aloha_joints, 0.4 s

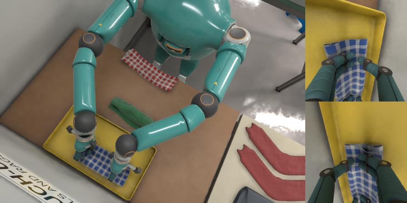R joints 122 33 -77 44 77 -71 -139, 778 -84 826, 43 0 -90, -90 2 -43, 9, tips 0 -13 145, 12 12 147, -12 13 146. L joints 125 33 -85 44 -97 67 41, 779 71 826, 45 0 -90, 89 -2 45, 7, tips 0 13 145, 12 -11 147, -12 -11 147. Torso joints 312. Base. Camera 709 138 1669, -31 -10 -95, -49 87 7
[2.183, 0.569, -1.491, 0.774, -1.697, 1.177, 0.718, 0.06, 0.000, 0.013, 0.145, 0.012, -0.011, 0.147, -0.012, -0.011, 0.147, 2.132, 0.584, -1.346, 0.770, 1.352, -1.243, -2.426, 0.07, 0.000, -0.013, 0.145, 0.012, 0.012, 0.147, -0.012, 0.013, 0.146, 0.312, 0.000, 0.000, 0.000]

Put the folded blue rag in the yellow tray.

[2.181, 0.552, -1.489, 0.737, -1.694, 1.172, 0.698, 0.07, 0.000, 0.013, 0.146, 0.012, -0.013, 0.147, -0.012, -0.013, 0.147, 2.133, 0.569, -1.343, 0.737, 1.353, -1.238, -2.443, 0.07, 0.000, -0.013, 0.145, 0.012, 0.013, 0.147, -0.012, 0.012, 0.146, 0.312, 0.000, 0.000, 0.000]
